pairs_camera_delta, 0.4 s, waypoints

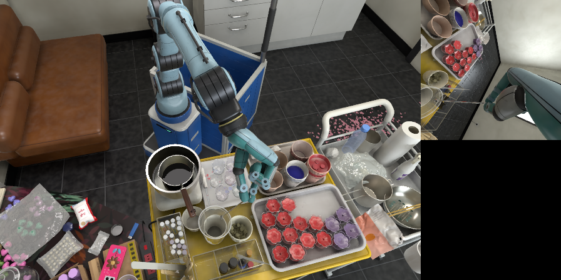R 91 131 632, -15 98 9, 98 14 15, 0, tips 18 47 147, 20 60 149, 7 54 74, -12 51 67, -26 50 61. Camera 1784, 0 -56 -83

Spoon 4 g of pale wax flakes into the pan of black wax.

position x=+59 y=+28 z=+33 rotation rx=-1.5 ry=-0.8 rz=+0.4 thumb thumb_x=+3 thumb_y=+18 thumb_z=-7 index index_x=+2 index_y=-12 index_z=-4 middle middle_x=+0 middle_y=-1 middle_z=+1 ring ring_x=+0 ring_y=+0 ring_z=+0 little little_x=+0 little_y=+0 little_z=+0
